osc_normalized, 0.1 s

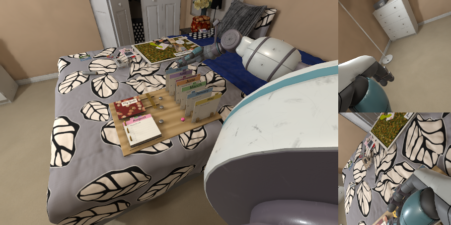R 513 -725 937, 67 68 -29, 43 -68 -59, 9, tips 21 43 153, 33 73 154, 9 73 155. L 788 338 1075, 0 0 -100, -100 0 0, 119, tips 22 14 152, 30 -130 154, 6 -130 154. Base. Head -60 45. Camera 202 -70 1297, 35 -61 -71, -87 -50 0

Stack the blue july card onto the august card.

[-0.015, -0.175, -0.008, -0.038, -0.099, 0.020, 0.84, 0.000, 0.000, 0.000, 0.000, 0.000, 0.000, 0.000, 0.000, 0.000, 0.000, 0.000, 0.000, 0.000, 0.000, 0.000, -1.00, 0.000, 0.000, 0.000, 0.000, 0.000, 0.000, 0.000, 0.000, 0.000, 0.000, 0.000, 0.000, 0.000, 0.000]
